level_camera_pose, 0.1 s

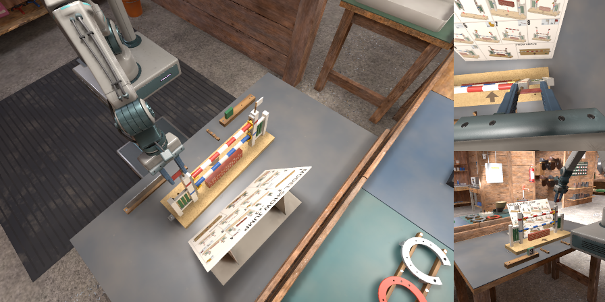R -168 638 284, 25 94 -24, -69 0 -72, 38. Base. Camera 1686, -3 87 49, 100 3 0
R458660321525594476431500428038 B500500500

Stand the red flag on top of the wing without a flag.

R458660321525594477431500428064
